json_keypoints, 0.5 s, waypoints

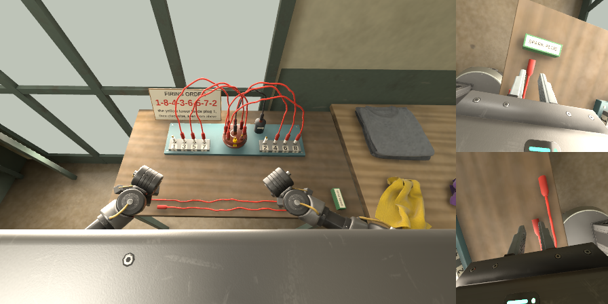R 346 -243 51, 4 -40 -92, -100 5 -6, 27. L 351 337 57, 4 40 -92, 100 1 5, 27. Base. Head 0 60. Camera 117 0 818, 50 0 -87, 0 -100 0
{"right": {"points": [341.3, -194.8, 160.6, 369.2, -243.7, 52.1, 322.6, -241.4, 49.1]}, "left": {"points": [346.6, 289.0, 167.2, 374.7, 337.4, 58.5, 328.0, 337.0, 56.3]}, "base": [0.0, 0.0, 0.000], "head": [-0.001, 1.048]}

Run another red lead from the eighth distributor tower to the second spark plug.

{"right": {"points": [340.9, -189.7, 160.3, 363.8, -240.6, 51.5, 317.1, -239.9, 51.3]}, "left": {"points": [348.7, 302.8, 160.2, 373.0, 353.5, 51.6, 326.3, 354.0, 51.4]}, "base": [0.1, 0.0, 0.000]}
